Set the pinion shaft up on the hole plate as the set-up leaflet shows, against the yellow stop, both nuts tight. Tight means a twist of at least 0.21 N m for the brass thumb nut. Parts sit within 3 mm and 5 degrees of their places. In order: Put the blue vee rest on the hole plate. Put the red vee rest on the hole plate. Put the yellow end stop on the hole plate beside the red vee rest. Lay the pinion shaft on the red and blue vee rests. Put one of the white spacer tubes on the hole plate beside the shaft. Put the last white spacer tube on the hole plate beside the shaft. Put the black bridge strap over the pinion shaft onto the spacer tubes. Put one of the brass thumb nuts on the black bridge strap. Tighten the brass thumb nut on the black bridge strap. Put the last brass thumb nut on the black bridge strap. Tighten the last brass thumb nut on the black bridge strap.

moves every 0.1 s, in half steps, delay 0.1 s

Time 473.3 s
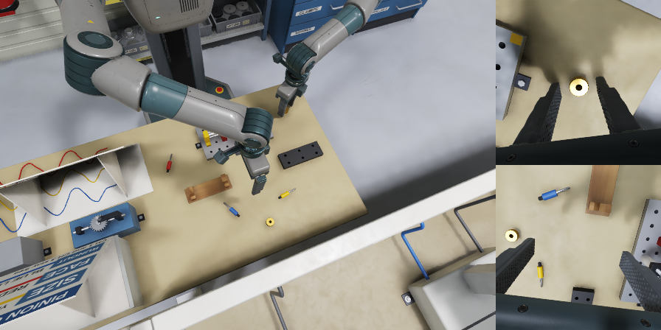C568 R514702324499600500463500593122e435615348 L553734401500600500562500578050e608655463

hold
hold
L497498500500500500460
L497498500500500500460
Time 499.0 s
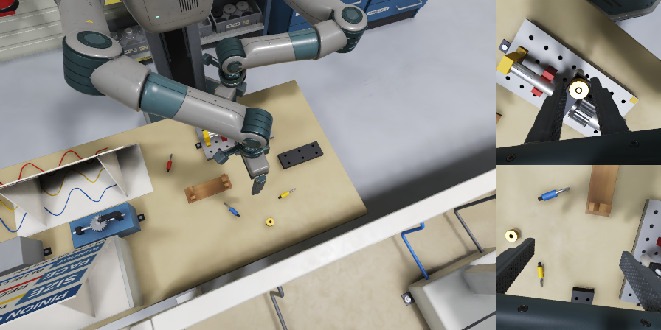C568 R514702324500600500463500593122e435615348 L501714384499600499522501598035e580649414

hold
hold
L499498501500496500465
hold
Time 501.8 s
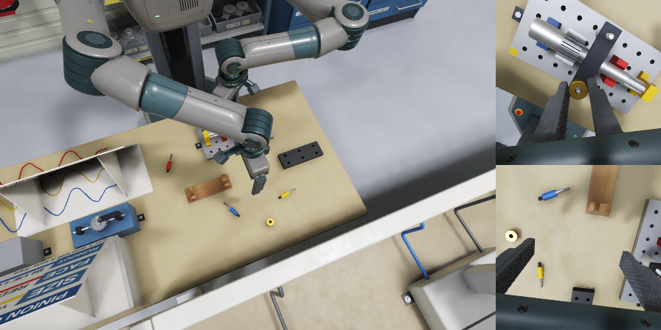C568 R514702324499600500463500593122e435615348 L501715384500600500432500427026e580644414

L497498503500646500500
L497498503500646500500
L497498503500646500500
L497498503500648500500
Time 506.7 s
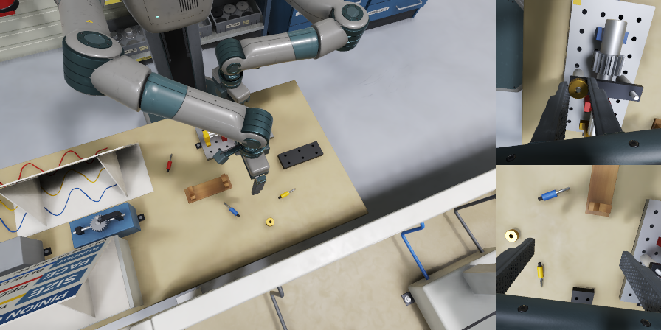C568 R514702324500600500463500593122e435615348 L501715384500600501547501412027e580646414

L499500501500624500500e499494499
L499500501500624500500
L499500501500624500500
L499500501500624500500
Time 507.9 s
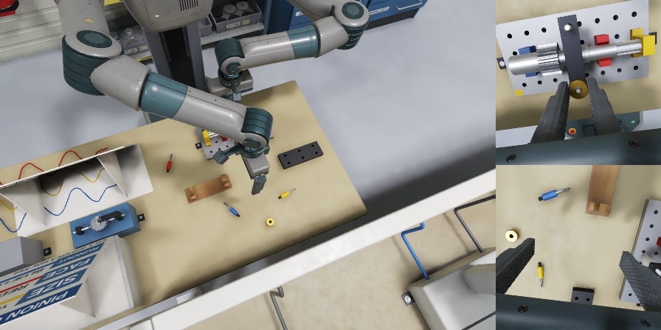C568 R514702324500600500463500593122e435614348 L501715384500600500404500472026e580644414

L497498500500556500500
L499498501500556500500
L499498501500558500500
L499498501500558500500
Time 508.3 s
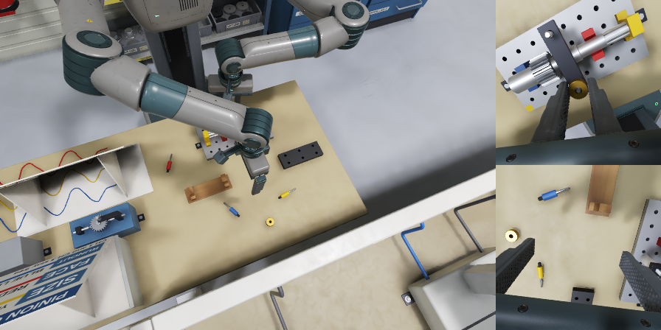C568 R514702324500600500463500593122e435614348 L501715384500600500400500502026e580644414

L499498501500558500500
L499498501500558500500
L499498501500558500500e499492499
L499498501499554499500
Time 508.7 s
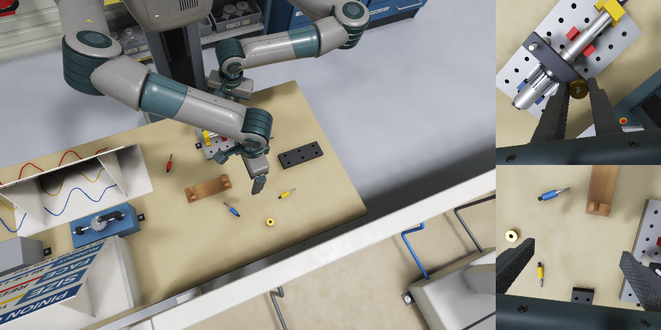C568 R514702324500600500463500593122e435614348 L501715384500600500406500533027e580644414

L499498501499538499500
hold
L499498501500510500500
hold
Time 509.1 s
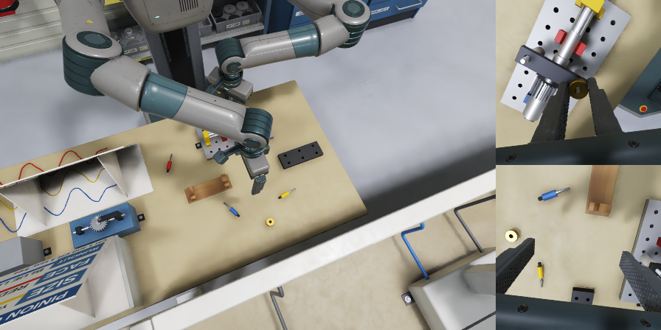C568 R514702324500600500463500593122e435615348 L501715384500600500414500551026e580643414

hold
hold
L499498501500504500515
L499498501500502500510
hold
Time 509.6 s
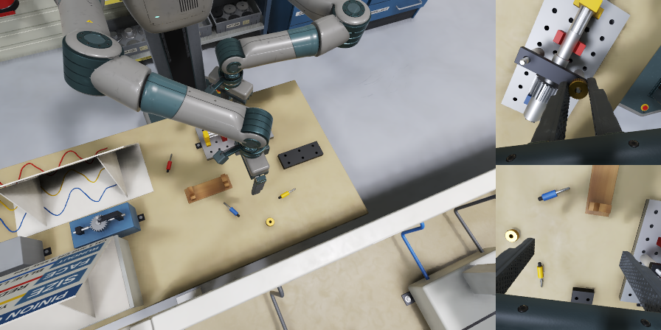C568 R514702324500600500463500593122e435615348 L501715384500600500415500552041e580643414

hold
hold
hold
R508506485495478503460 L500466503
R519514466488456508460 L507436507
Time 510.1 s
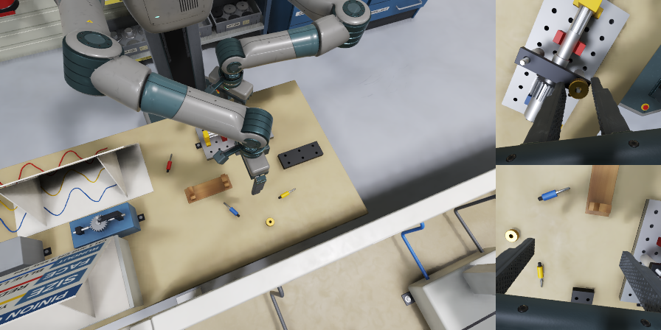C568 R515702323499600500461500592113e435615349 L501714384500600500415500552036e580642414

R528522453482438511460 L539430519
R535526445479432511467 L576448535501498499500
R536526444477430511500 L603470546501494499500
R538528443477428511500 L615482551
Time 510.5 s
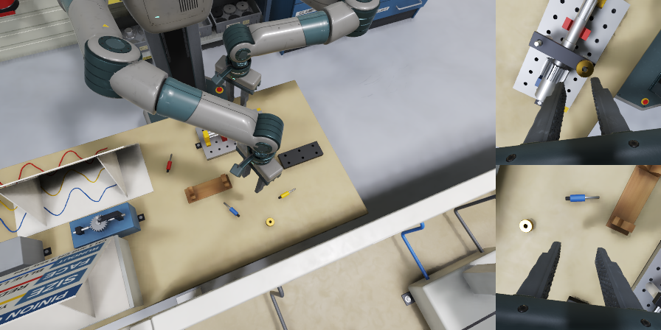C568 R520706315495599489431505572050e444621351 L511705388500600500414500551036e588637423

R536526441477428511500 L618488554500494500500e585498621
R537526440478426513500 L618488554500494500500e577494627
R537526440478428513500 L618488554501494499500
R539528441477426511500 L616488553501494499500
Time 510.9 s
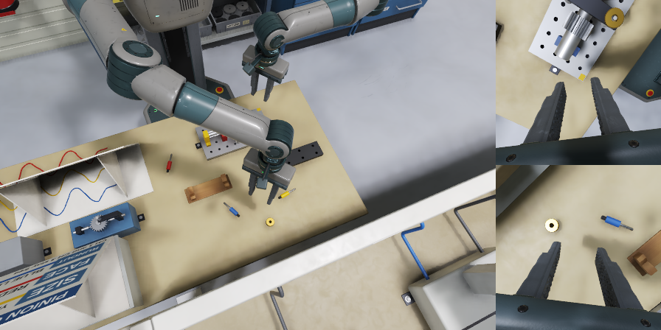C568 R526711305496597475407506537050e452627354 L531703397500600499413500548036e601636443

R537526440477428511500e534538516 L603488546501494499500
R538526443477430511500 L584490537
R530534454481442510500 L553494525
R522542469486458506500 L526498513501498499500
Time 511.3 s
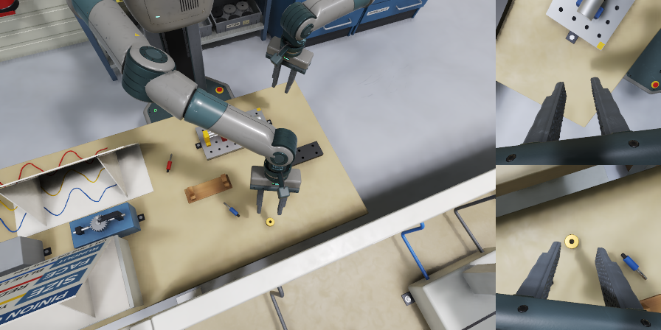C568 R533716296502593463400501499050e456633357 L546702403500600500411500546036e608636460

R512534481492476503500 L509498505
R504518490494488500500
R499504499
hold
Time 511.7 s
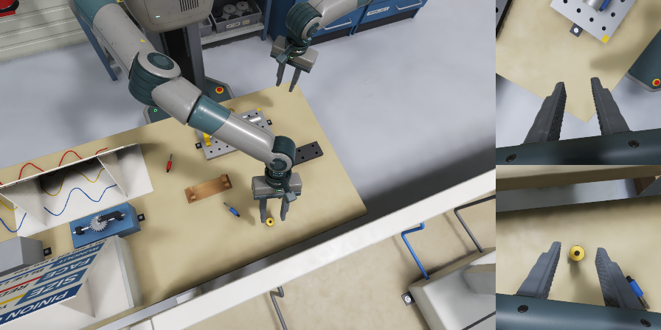C568 R535720293504592460401500488050e457636357 L547702404500600500411500546036e608636462

hold
hold
R497526500
R494554500
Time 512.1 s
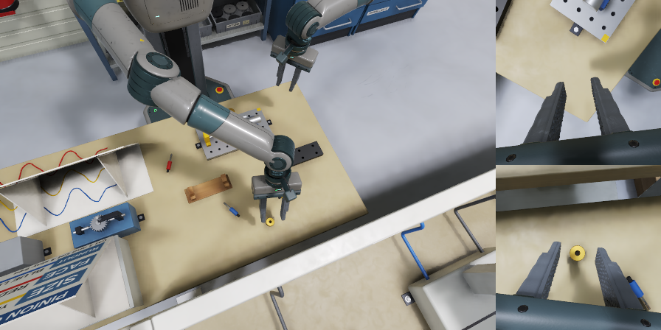C568 R535721293505591460401500488050e457637357 L547702404500600500411500546036e608636462

R496570502
R496566502 L497498500
R497550503
R496532502
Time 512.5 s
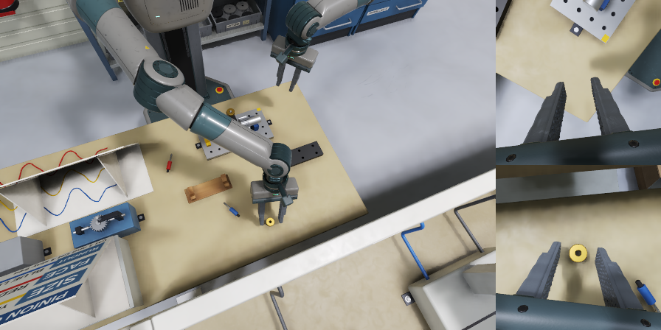C568 R535732293505592460401500488050e459644358 L547702404500600500411500546036e608636462

hold
hold
hold
R497498503501502499460
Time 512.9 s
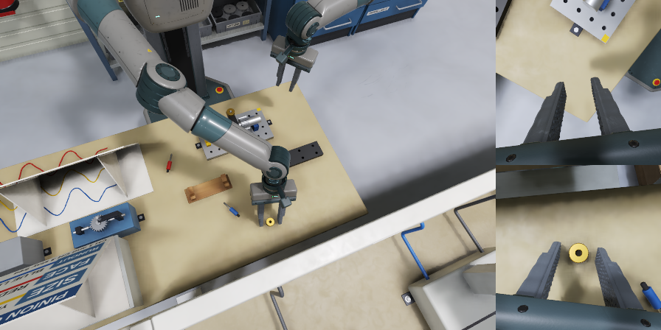C568 R535734293505591460401500488050e459646358 L547702404500600500411500546036e608636462

R497498503501502499460
R497498503500500500460
R496498502500500500490
R496498502500500500490
R496498502499500499490
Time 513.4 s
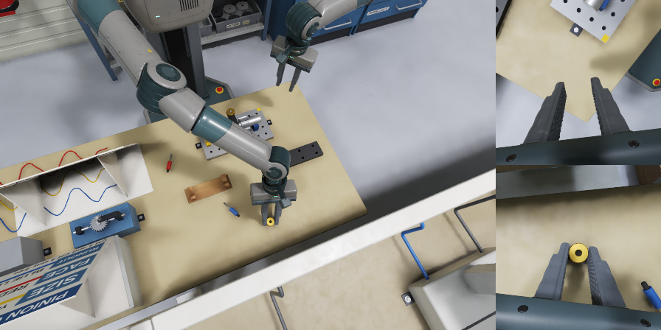C568 R535734293505592460401500488027e459646358 L547702404500600500411500546036e608636462

hold
hold
hold
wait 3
R496476502
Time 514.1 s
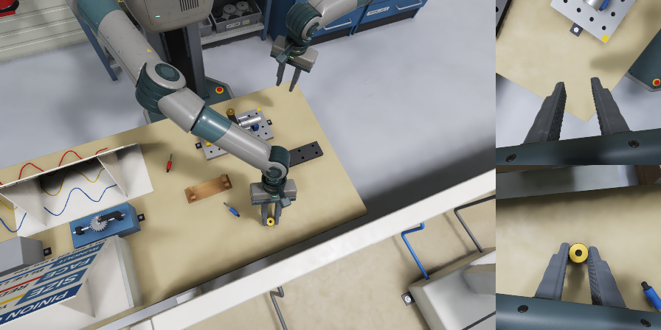C568 R535734293505591460401500488027e459646358 L547702404500600500411500546036e608636462

R496452502
R497416503
R495394509
R490392520501494501500
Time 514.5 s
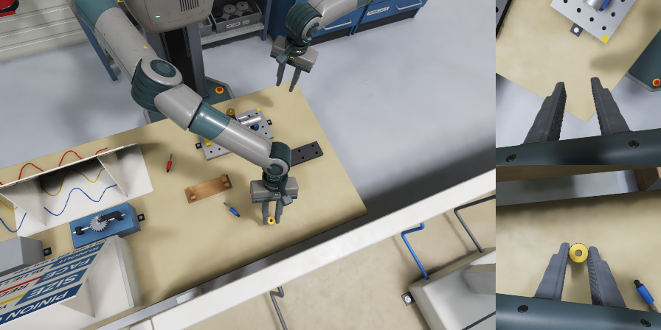C568 R534724293505591459401500488027e457638356 L547702403500600500411500546036e608636461

R485408535501486501500
R478436555501472501500
R473458570500462500500
R468474584501454499500
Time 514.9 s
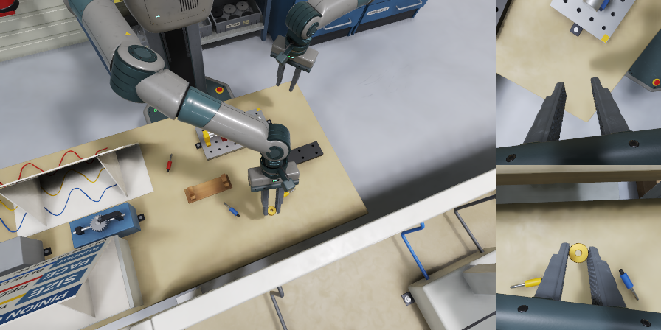C568 R532712300510591460403500476027e447625352 L547702404500600500411500546036e608636462

R466484593503450500500e425446473
R465490597503450500500
R463492599501450501500
R463492599501450501500
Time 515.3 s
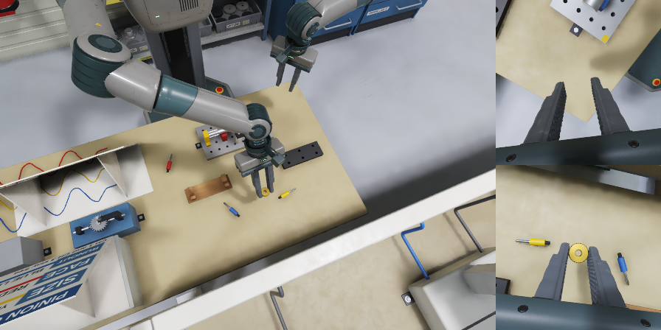C568 R527710315520591464413500450027e435615348 L547702404500600500411500546036e608636462

R463492599501450501500
R463492599501450501500
R463492599501450501500
R463492599503450500500e451482492
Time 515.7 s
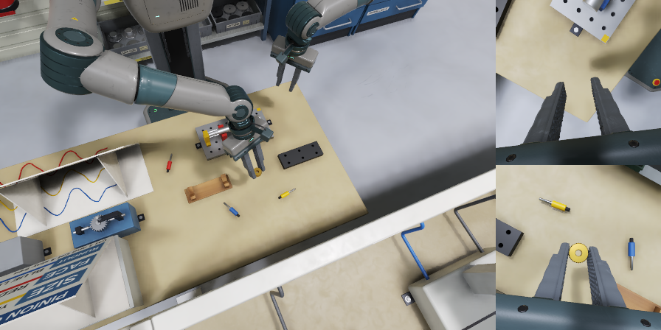C568 R521709331529591471430499428027e425611346 L547702404500600500411500546036e608636462

R463490599503450500500
R463492599501450499500
R463492599500450500500
R462492600500450500500
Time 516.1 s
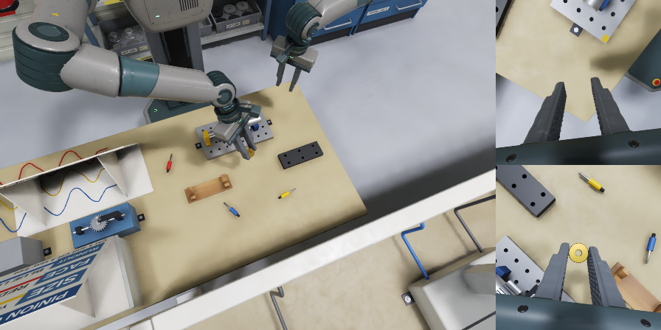C568 R516707346536591481453500412027e417608345 L547702404500600500411500546036e608636462

R463492599501450501500
R463492593501452501500e472490499
R467492583501458501500
R477494559500470500500
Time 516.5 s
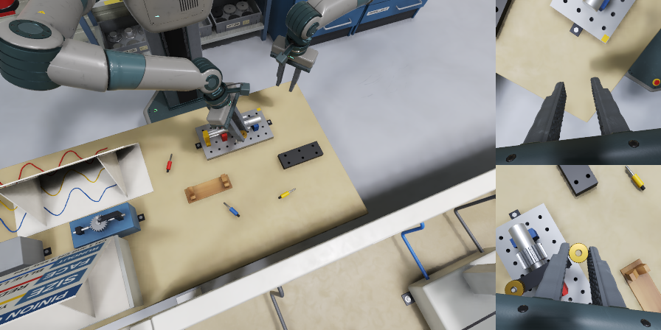C568 R510706361539591491479500402027e412606345 L547702404500600500411500546036e608636462

hold
hold
hold
hold
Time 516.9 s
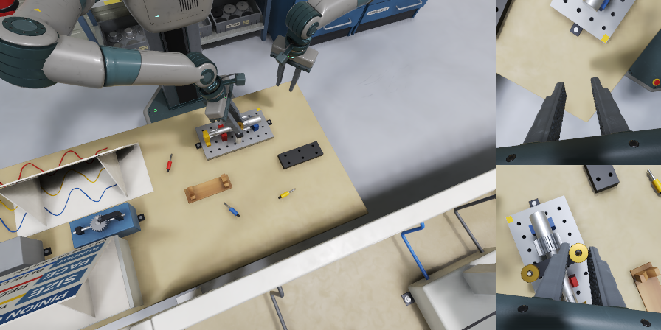C568 R509706365540591494485500401027e411605345 L547702404500600500411500546036e608636462

hold
R497510500
R497522500501500499500
R497530500
R497528500
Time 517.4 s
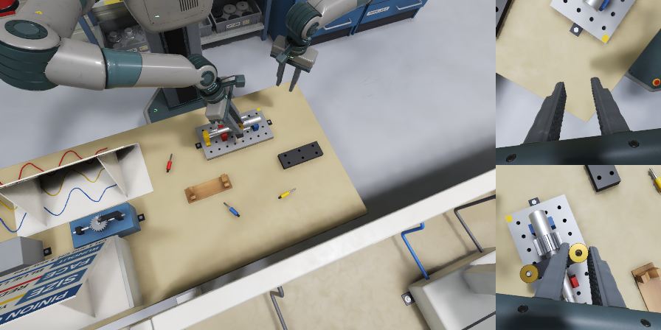C568 R509709365540591494486500401027e411608344 L547702404500600500411500546036e608636462

R497526500
R497522500
hold
hold
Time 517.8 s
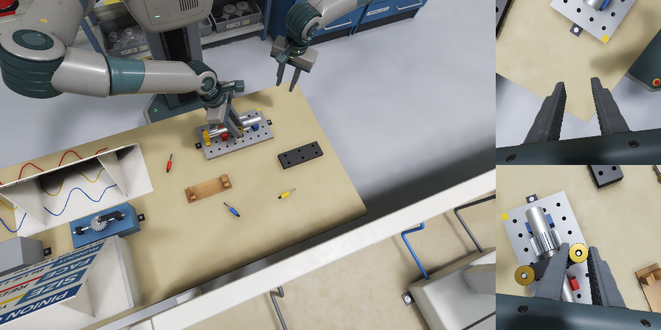C568 R509713365540591494485500401027e411611343 L547702404500600500411500546036e608636462

hold
hold
R499502501500500500514
R499502501500500500511
hold
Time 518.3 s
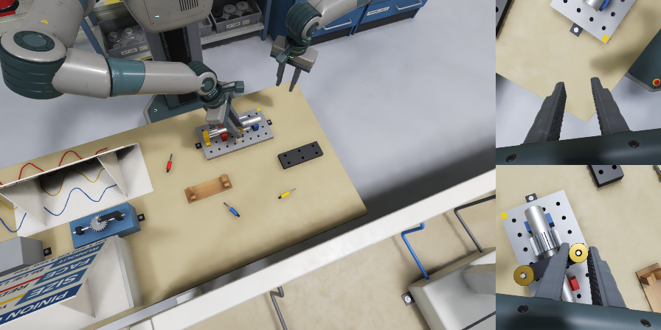C568 R509713365540591494485500401041e412611343 L547702404500600500411500546036e608636462

R497498500
R497496500501500508500
R497496500503500524500
R497496500505500537500
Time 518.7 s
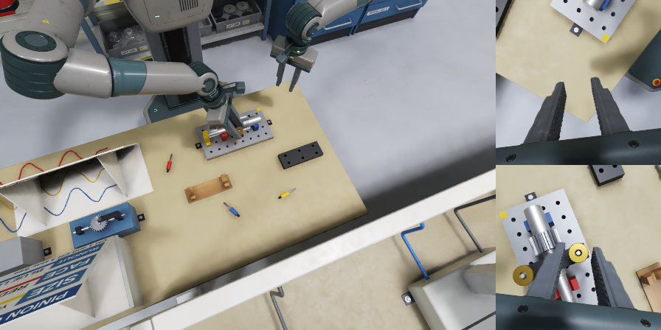C568 R509713365536593495485500401038e414610344 L547702404500600500411500546036e608636462

R497498503507500544500
R496498504507500546500
R496498504507500549500
R496496504507500541500
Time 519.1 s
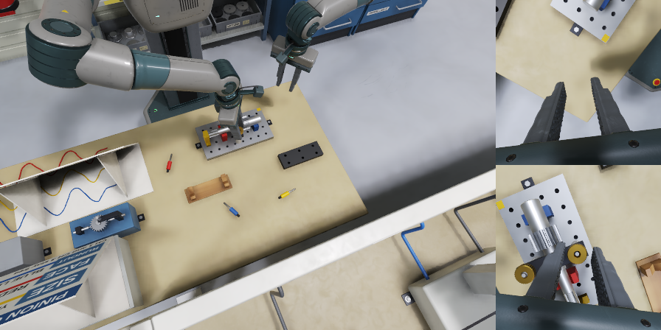C568 R508714365511599498485500401038e427608348 L547702404500600500411500546036e608636462

R498496506
Re526502510
hold
hold
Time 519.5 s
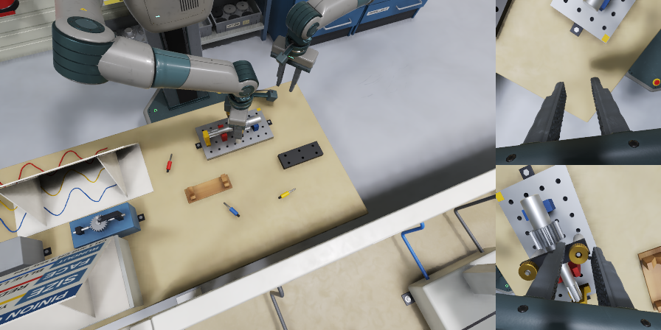C568 R508713365500600500485500401038e433608350 L547702404500600500411500546036e608636461

R499498501500500500500
hold
R497498500500496500500
R497498500500480500500
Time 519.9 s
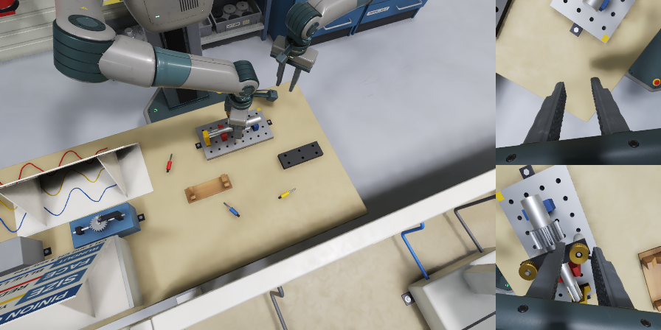C568 R509713365500600500486500401038e434608350 L547702404500600500411500546036e608636462

R497498500500462500500
R497498500500464500500
hold
hold
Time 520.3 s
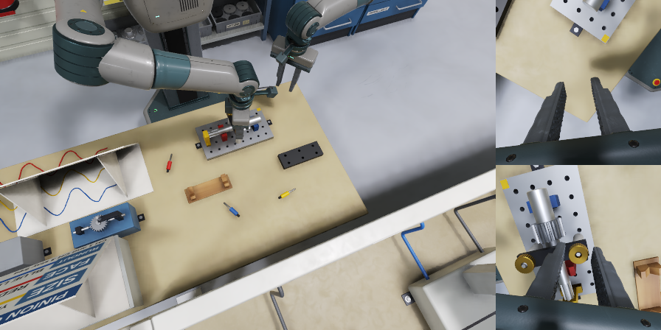C568 R508713365500600500503500400038e433610349 L547702404500600500411500546036e608637462

R497498503500498500462
hold
hold
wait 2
R497500503
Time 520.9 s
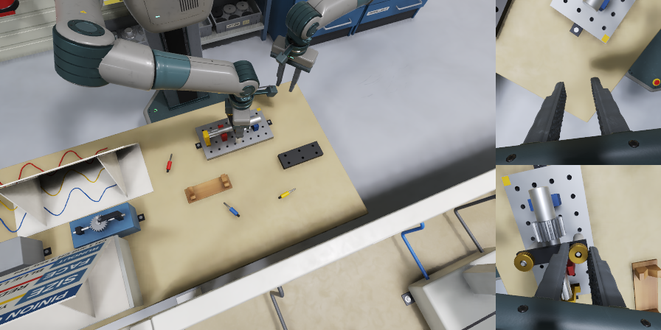C568 R508713365500600500504500400027e433610349 L547702404500600500411500546036e608637462

R497502503500508500500
R497502503500546500500e509494505
R497502503500590500500
R497502503500624500500e517470517
R497502503500638500500
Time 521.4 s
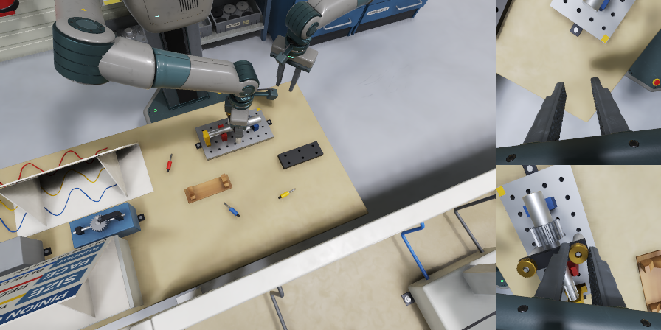C568 R508713365500600500475500403027e434607351 L547702404500600500411500546036e608636462

R497502503500644500500e523462526
R497502503500646500500
R497502503500646500500e526460531
R497502503500646500500
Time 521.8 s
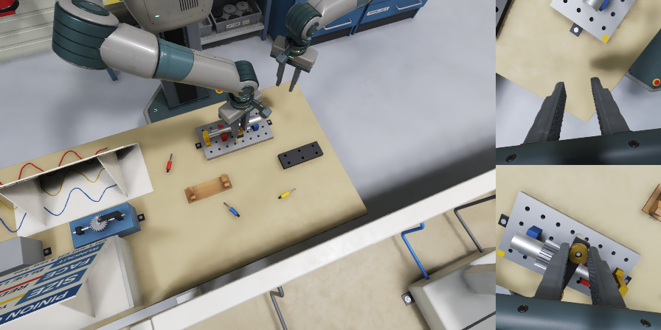C568 R508713365500600500413500451027e437600355 L547702404500600500411500546036e608636462

R497502503500646500500
R497502503500648500500e535460542
R497502503500648500500
R497502503500648500500
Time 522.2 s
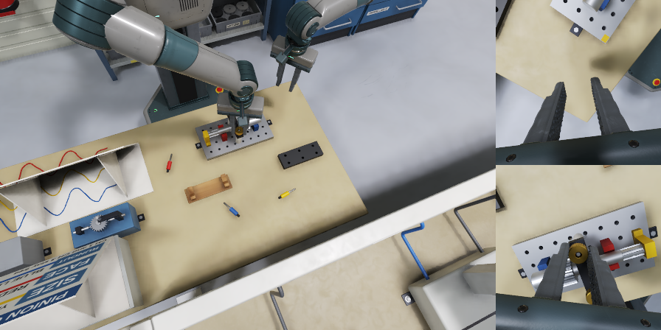C568 R508713365500600500405500530027e442592362 L547702404500600500411500546036e608637462

R497502503499648501500e544462553
R497502503500646500500
R497504503500646500500e550468558
R497504503500646500500
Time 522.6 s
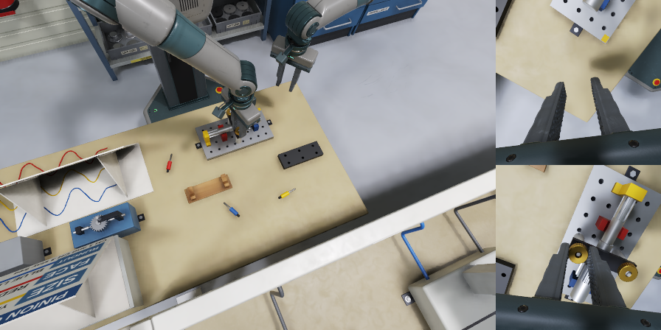C568 R508713365500600500457500590027e448585370 L547702404500600500411500546036e608636462

R497504503500648500500
R497504503500648500500e540486546
R497504503500648500500e526496525
R497504503500646500500e513504509
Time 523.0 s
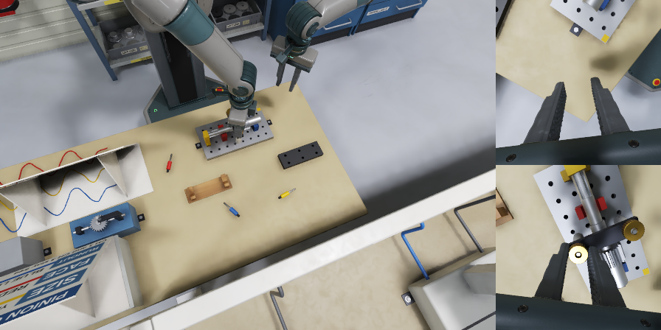C568 R509713365500600500537500593027e454581379 L547702404500600500411500546036e608636461

R497504503501646501500e508508499
R497504503501646501500e505508497
R497504503500648500500e504508496
R497504503500648500500e502510494
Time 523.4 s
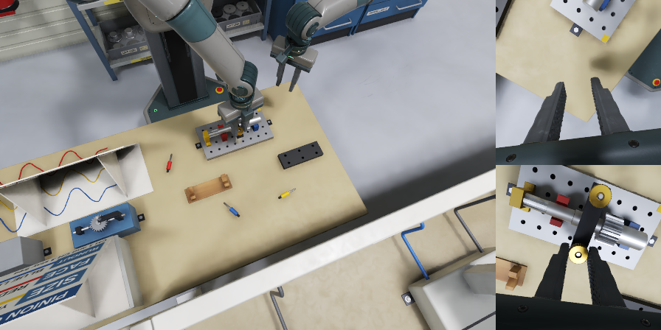C568 R508713365500600500593500536027e455581379 L547702404500600500411500546036e608636461

R497504503500648500500e501510493
R497504503500646500500e502510494
R497504503500646500500e502508494
R497504503500640500500e502508494
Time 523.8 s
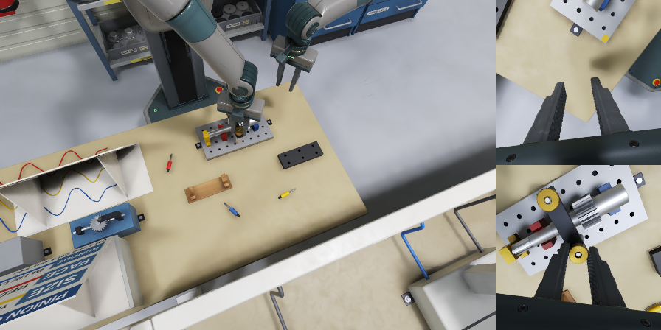C568 R508713365500600500594500465027e454581379 L547702404500600500411500546036e608636461

R497504503500602500500
R497504503500558500500
hold
hold
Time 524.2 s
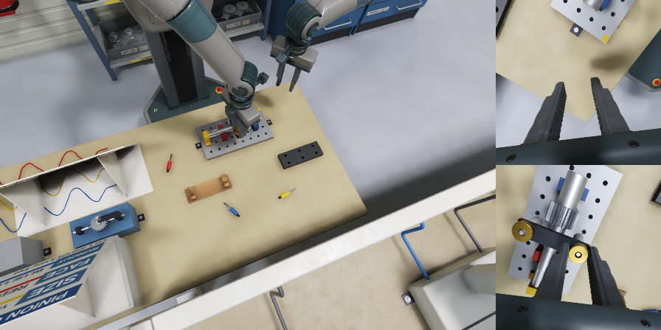C568 R508714365500600500555500416027e455581379 L547702404500600500411500546036e608636461

hold
hold
R497502503500500500514
R497502503500500500508
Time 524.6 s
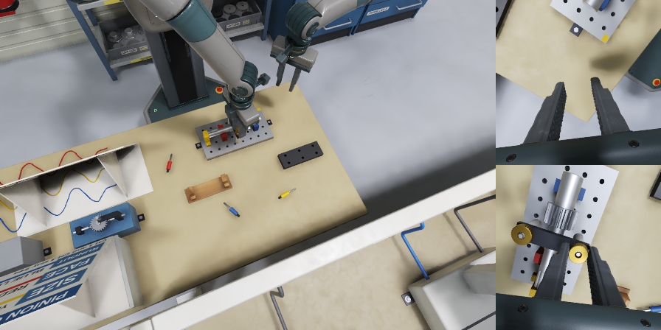C568 R508714365500600500553500415027e455581379 L547702404500600500411500546036e608636461

hold
R497498500
hold
hold
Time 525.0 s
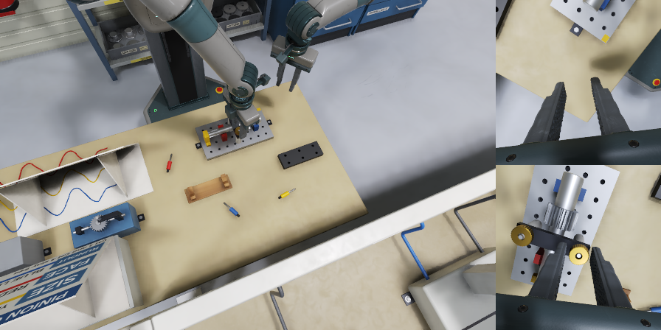C568 R508714365500600500553500415035e455581379 L547702404500600500411500546036e608636461

R499498501500476500500e481518467
R497500503500432500500e448546419
R496500502501392499500e421576381
R497498497501368499500e421584387
